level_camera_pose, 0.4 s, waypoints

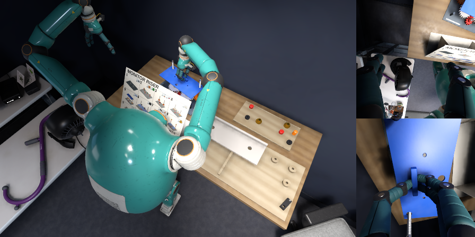R 6 896 862, -6 100 -4, -70 -7 -71, 6, tips 0 -14 144, 12 9 146, -12 9 146. L -406 660 854, 0 100 -1, 88 -1 -48, 126, tips 0 75 145, 12 -74 147, -12 -74 147. Base. Camera 1876, -2 84 54, 100 3 0
R501724465494600496430493429006t500500500i500500500m500500500 L399665463500600499588499452126t500500500i500500500m500500500 B500500500

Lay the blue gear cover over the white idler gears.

R501725465494600496430493429000t500526486i500476487m500475486
